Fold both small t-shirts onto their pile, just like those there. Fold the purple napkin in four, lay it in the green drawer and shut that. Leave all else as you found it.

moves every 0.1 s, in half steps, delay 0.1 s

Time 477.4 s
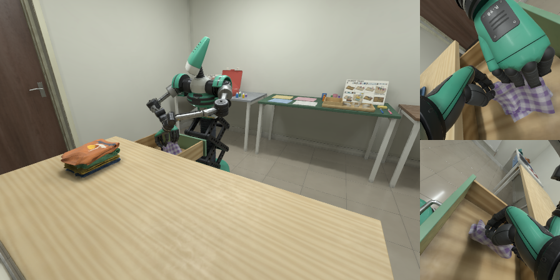C523 R436633575505600497582494443000t516545622i521557625m504555624r487551622l473553610e377589664 L421633551506600497587493452000t516457622i520442625m504442625r487448621l473446609e516571561

R464524522 L466524521497500499500
R468524520499500498500 L468524520498500497500
R470528519497500499500 L470526519498500497500
R471528518498500497500 L471528518
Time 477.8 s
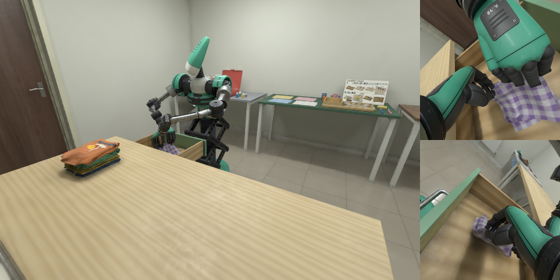C523 R428638579507600495582492443000t516545622i521557625m504555624r487551622l473553610e375590672 L413639555508600496587491452000t516457622i520442625m504442625r487448621l473446609e508574563

R473528517498500497500 L473528517497500499500
R473528517 L475526516496500497500
R477526515499500498500e494498522 L477526515
R477526515498500497500e495498519 L478524514498500497500
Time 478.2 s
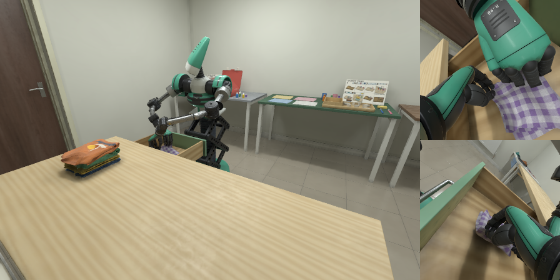C523 R422645583509599494582489443000t516545622i521557625m504555624r487551622l473553610e374591678 L407645559510599495587489452000t516457622i520442625m504442625r487448621l473446609e501576567

R478526514 L480524513
R480524513497500499500 L480524513499500498500
R484522512497500499500 L484524512497500499500
R485522511498500497500 L483520510497500499500
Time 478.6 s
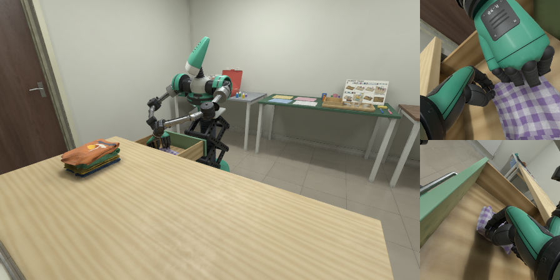C523 R418650586511599492581487443000t516545622i521557625m504555624r487551622l473553610e373591682 L403650562512599494587487452000t516457622i520442625m504442625r487448621l473446609e495578571

R485520511 L484518509499500498500
R485518511 L487516510499500498500
R488514507 L489514509
R491512505 L491512505
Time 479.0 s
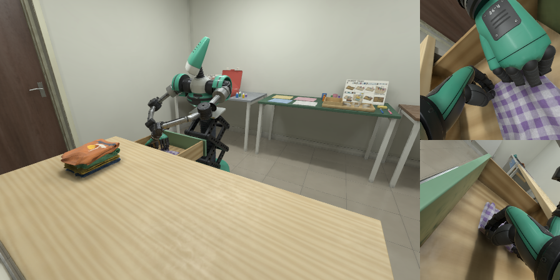C523 R414655588512599491581485443000t516545622i521557625m504555624r487551622l473553610e374592684 L400655564513599493587485452000t516457622i520442625m504442625r487448621l473446609e489580574

R496506505 L495506503
L498502501
R500500500
R500500500
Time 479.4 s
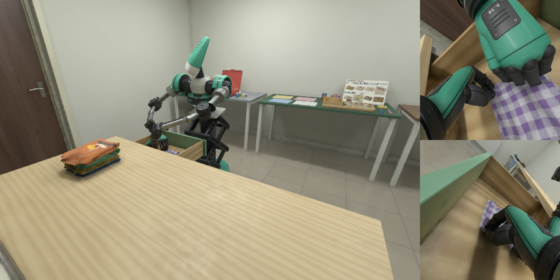C523 R413656589512599491581485443000t516545622i521557625m504555624r487551622l473553610e374592685 L398657565513599493587485452000t516457622i520442625m504442625r487448621l473446609e488580576

hold
Lt501488495
R497500502t501506497i499493497m500498499r500502500l500502500 L497498502t500493497i500508497m501503498r500498500l499498500
R493498504t500497501i500498499m500502500r500505500l500505500 L493498504t499502500i500502499m501500499r500494500l499494500
R494498506t499485502i500506500m500509501r500511500l498512500 L491498505t499512502i500494500m500494500r501492500l499490500e490492503
R494498506t500489502i500502500m500505501r500506500l500505499 L494498506t499509502i500497500m500497500r500493500l500493500e492492502
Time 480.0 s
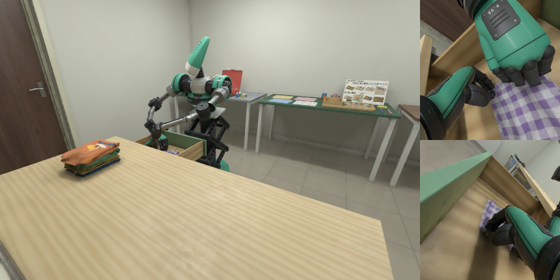C523 R412656589512599492581485443000t515545622i521557625m504555624r487554622l473555610e374592685 L398656565513599493587485452001t516458623i521443625m504442625r487446621l472444609e487580577

R493498504t500487502i500508501m500507501r500509500l501506499 L495498503t500513502i500492501m500493501r500491500l500492500
R493496504t500496501i500502500m500502500r500503500l501504500 L493496504t500504500i500497500m500498500r500496500l501497500
R495488503t500493500i500507500m500507500r500508500l500509500 L494488506t500507500i500493500m500493500r500493500l501493500
R497478502t500499500i500501500m500501500r500501500l500503500 L496478505t500501500i500499500m500499500r500499500l500498500
